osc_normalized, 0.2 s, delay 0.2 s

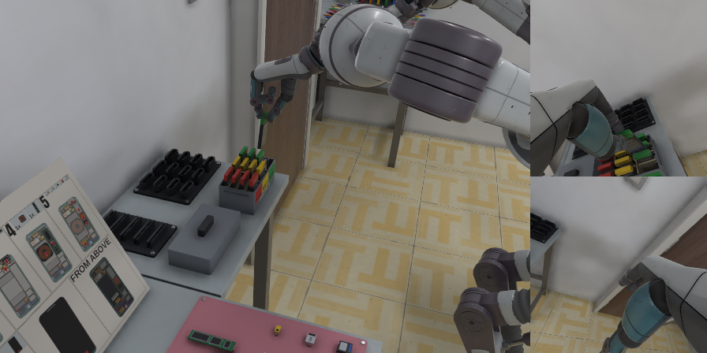R 601 -5 240, 0 0 -100, 100 0 0, 119, tips 21 -14 152, 30 130 154, 6 130 155. L 698 351 199, 17 6 -98, -90 -40 -18, 0, tips 21 -45 153, 24 -69 155, 9 -55 79. Base. Camera 84 1313 738, 45 -72 -53, -83 -55 4

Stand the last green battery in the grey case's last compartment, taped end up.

[0.000, 0.000, 0.000, 0.000, 0.000, 0.000, -1.00, 0.000, 0.000, 0.000, 0.000, 0.000, 0.000, 0.000, 0.000, 0.000, -0.008, -0.001, -0.004, 0.000, 0.000, 0.000, 1.00, 0.000, 0.000, 0.000, 0.000, 0.000, 0.000, 0.000, 0.000, 0.000, 0.000, 0.000, 0.000]
